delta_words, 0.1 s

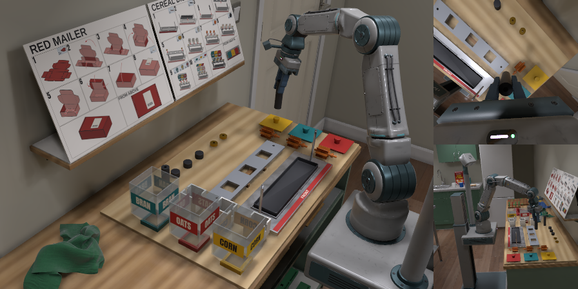R 245 710 1501, -18 98 -4, -25 0 97, 25. Base. Camera 967, 2 54 84, 100 -4 0

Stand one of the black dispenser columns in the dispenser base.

R right 41 up 2 near 36 cw 1 close 25 B500500500
